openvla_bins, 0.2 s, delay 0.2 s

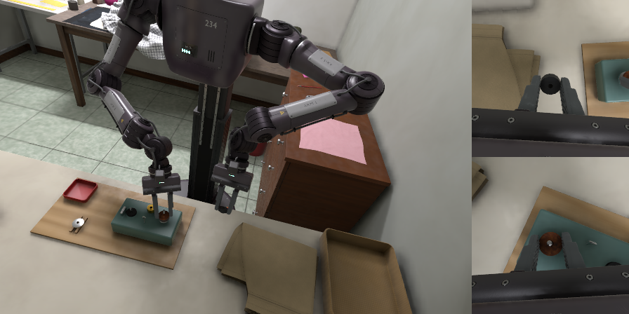R -227 177 849, 2 98 19, -94 8 -33, 31. L -36 149 793, -27 95 18, -94 -30 15, 27. Camera 840, 17 -72 -67

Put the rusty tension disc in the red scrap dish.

129 117 118 128 128 128 60 128 128 128 128 128 128 35
